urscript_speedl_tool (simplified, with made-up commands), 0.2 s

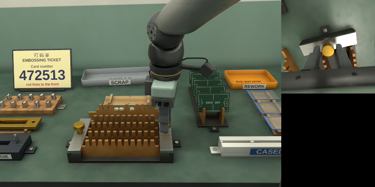R 47 373 558, 0 100 0, -20 0 -98, 33. Camera 1239, -1 47 88, 100 3 0

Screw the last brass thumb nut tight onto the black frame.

speedl(in_tool([0.000, 0.000, 0.000, 0.01, 0.01, -2.24]), a=5)
rq_move(180)
